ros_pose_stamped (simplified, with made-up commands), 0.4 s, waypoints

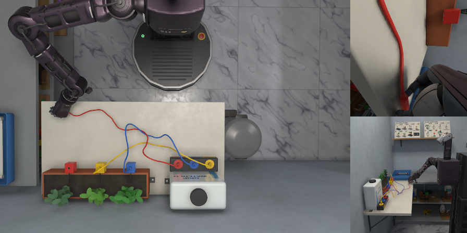R 390 -491 11, -8 -72 -69, 99 -11 0, 15, tips 13 20 105, 13 58 106, 5 37 62, -8 34 55, -18 33 50. Base. Camera 397 -21 1207, 2 2 -100, 0 100 2
pose: {position: {x: 0.3897, y: -0.4907, z: 0.0108}, orientation: {x: 0.686, y: 0.613, z: -0.292, w: 0.261}}
gripper: {position: 0.0146}
thumb: {thumb_x: 0.0126, thumb_y: 0.0203, thumb_z: 0.1046}
index: {index_x: 0.0129, index_y: 0.0581, index_z: 0.1058}
middle: {middle_x: 0.0052, middle_y: 0.0369, middle_z: 0.0623}
ring: {ring_x: -0.0080, ring_y: 0.0335, ring_z: 0.0552}
little: {little_x: -0.0182, little_y: 0.0329, little_z: 0.0495}
base: {forward: 0.0000, left: 0.0000, turn_left: 0.000}

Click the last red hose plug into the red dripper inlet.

pose: {position: {x: 0.3898, y: -0.4907, z: 0.0110}, orientation: {x: 0.687, y: 0.613, z: -0.292, w: 0.260}}
gripper: {position: 0.0050}
thumb: {thumb_x: 0.0126, thumb_y: 0.0263, thumb_z: 0.1046}
index: {index_x: 0.0129, index_y: 0.0511, index_z: 0.1058}
middle: {middle_x: 0.0052, middle_y: 0.0370, middle_z: 0.0625}
ring: {ring_x: -0.0080, ring_y: 0.0337, ring_z: 0.0544}
little: {little_x: -0.0173, little_y: 0.0323, little_z: 0.0503}
